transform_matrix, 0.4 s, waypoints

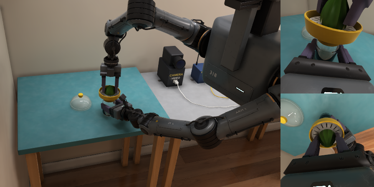R 346 -440 141, 12 17 -98, -82 57 0, 49. L 346 -439 57, 10 -98 -19, -99 -10 0, 64. Base. Camera 981 550 911, -53 -64 -55, -80 59 9
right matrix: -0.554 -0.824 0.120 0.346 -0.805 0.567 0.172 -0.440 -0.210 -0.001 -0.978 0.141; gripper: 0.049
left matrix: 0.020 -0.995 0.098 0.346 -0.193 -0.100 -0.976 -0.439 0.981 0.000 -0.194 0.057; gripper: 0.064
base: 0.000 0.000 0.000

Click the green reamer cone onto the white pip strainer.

right matrix: -0.554 -0.824 0.120 0.346 -0.805 0.567 0.173 -0.439 -0.211 0.000 -0.978 0.131; gripper: 0.039
left matrix: 0.021 -0.993 0.113 0.347 -0.198 -0.115 -0.973 -0.439 0.980 -0.002 -0.199 0.057; gripper: 0.055
base: 0.000 0.000 -0.001
